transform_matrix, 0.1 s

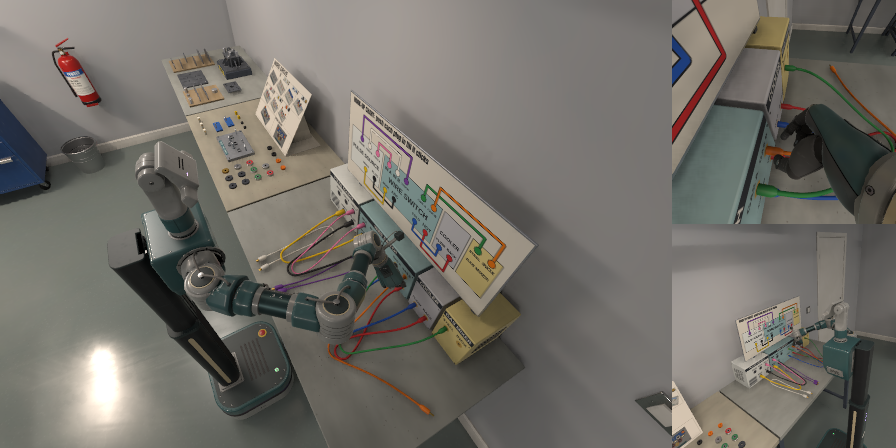R 651 -279 996, 57 11 -82, -14 -96 -22, 14, tips 12 27 124, 15 68 125, 7 44 66, -10 42 59, -22 41 53. Base. Camera 157 -684 1979, 32 57 -76, 88 -48 1
matrix: 0.812 -0.142 0.566 0.651 -0.243 -0.964 0.106 -0.279 0.531 -0.223 -0.818 0.996; gripper: 0.014; thumb: 0.012 0.027 0.124; index: 0.015 0.068 0.125; middle: 0.007 0.044 0.066; ring: -0.010 0.042 0.059; little: -0.022 0.041 0.053
base: 0.000 0.000 0.000

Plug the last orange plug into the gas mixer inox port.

matrix: 0.797 -0.205 0.569 0.617 -0.286 -0.957 0.056 -0.307 0.533 -0.207 -0.821 1.021; gripper: 0.018; thumb: 0.014 0.024 0.124; index: 0.015 0.070 0.125; middle: 0.006 0.044 0.071; ring: -0.010 0.041 0.063; little: -0.021 0.040 0.057
base: 0.000 0.000 -0.001
